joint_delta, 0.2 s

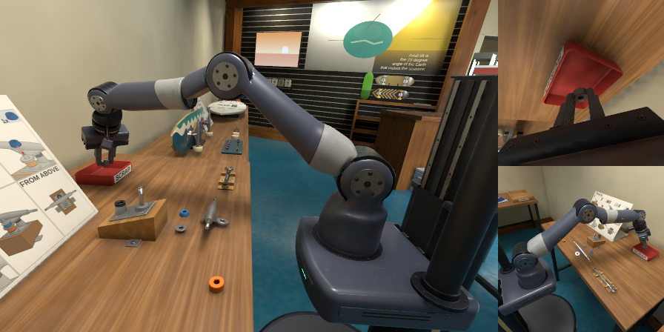R joints 11 64 33 -17 60 -142, 767 -197 63, 34 -32 -88, 69 72 0, 24. Torso joints 449. Base. Camera 319 515 323, -1 -95 -33, -100 -2 7

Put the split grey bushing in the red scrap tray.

R505525489500483499476 B500500500
